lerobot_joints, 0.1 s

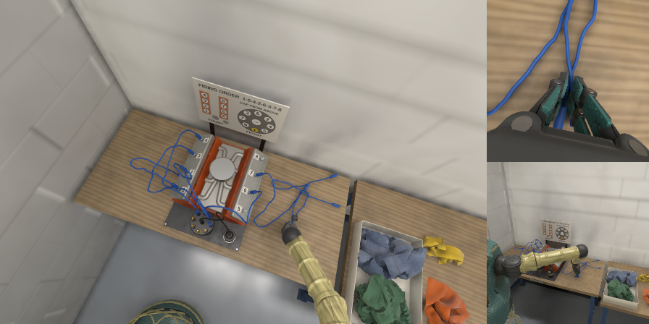R joints 95 64 40 83 71 32 67, 738 -674 32, 33 -18 -93, -50 -87 -1, 12. Torso joints 820. Base. Camera 527 -365 1303, 40 -3 -91, 7 -100 6
{"j1.pos": 95.1, "j2.pos": 64.1, "j3.pos": 39.5, "j4.pos": 83.2, "j5.pos": 70.8, "j6.pos": 31.7, "j7.pos": 67.0, "grip.pos": 11, "t1.pos": 819.8, "forward.pos": 0.0, "left.pos": 0.0, "turn_left.pos": 0.0}

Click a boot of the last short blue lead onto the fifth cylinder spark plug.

{"j1.pos": 94.0, "j2.pos": 63.5, "j3.pos": 39.5, "j4.pos": 82.2, "j5.pos": 71.1, "j6.pos": 30.6, "j7.pos": 67.1, "grip.pos": 11, "t1.pos": 819.2, "forward.pos": -0.1, "left.pos": 0.0, "turn_left.pos": 0.0}
